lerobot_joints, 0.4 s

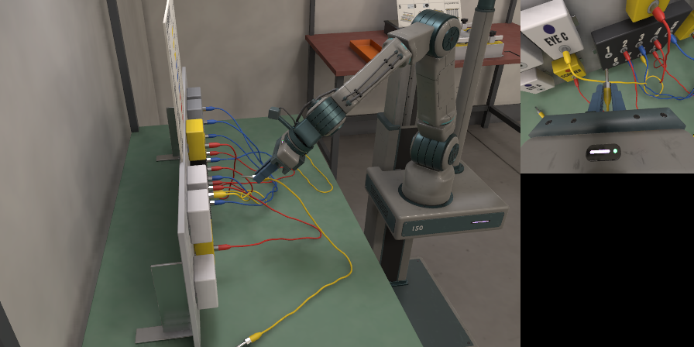R joints 49 14 -14 105 -44 37 75, 235 -541 231, -18 -66 -73, -96 28 -1, 14. Torso joints 414. Base. Camera 1192 -649 821, -85 10 -52, 13 99 -2
{"j1.pos": 49.3, "j2.pos": 13.6, "j3.pos": -14.1, "j4.pos": 104.9, "j5.pos": -44.1, "j6.pos": 36.9, "j7.pos": 74.6, "grip.pos": 12, "t1.pos": 413.8, "forward.pos": 0.0, "left.pos": 0.0, "turn_left.pos": 0.0}

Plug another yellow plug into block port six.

{"j1.pos": 65.4, "j2.pos": 19.4, "j3.pos": -11.5, "j4.pos": 109.9, "j5.pos": -36.9, "j6.pos": 12.3, "j7.pos": 51.4, "grip.pos": 0, "t1.pos": 413.8, "forward.pos": 0.1, "left.pos": 0.0, "turn_left.pos": 0.0}
